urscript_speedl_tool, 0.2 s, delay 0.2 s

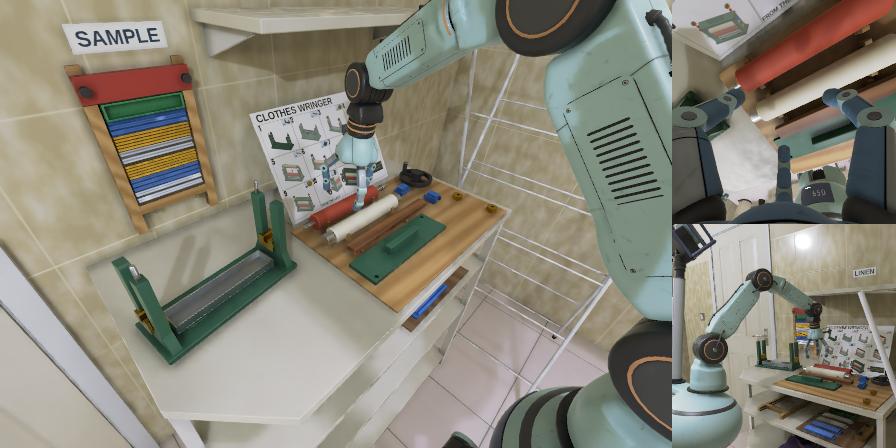R 46 394 661, -9 99 6, 96 10 -25, 96, tips 0 -56 147, 49 28 147, -48 28 147. Base. Camera 524, 2 60 80, 100 -3 0

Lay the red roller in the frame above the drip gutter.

speedl(in_tool([0.110, -0.059, 0.083, -0.21, -0.01, 0.90]), a=5)
rq_move(81)
set_thumb([0.000, 0.000, 0.000])
set_index([0.000, 0.000, 0.000])
set_middle([0.000, 0.000, 0.000])
set_base([0.000, 0.000, 0.00])
